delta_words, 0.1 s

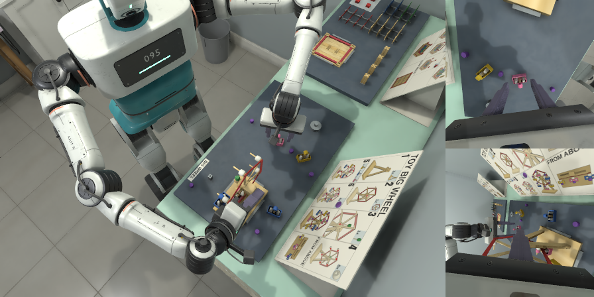R 60 786 263, 54 50 68, -31 87 -39, 0. L 151 894 511, 6 98 20, -96 0 28, 60. Base. Camera 972, -4 89 46, 100 5 0

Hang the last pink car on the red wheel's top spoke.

R right 0 L left 1 down 12 tipaway 0 B500500500
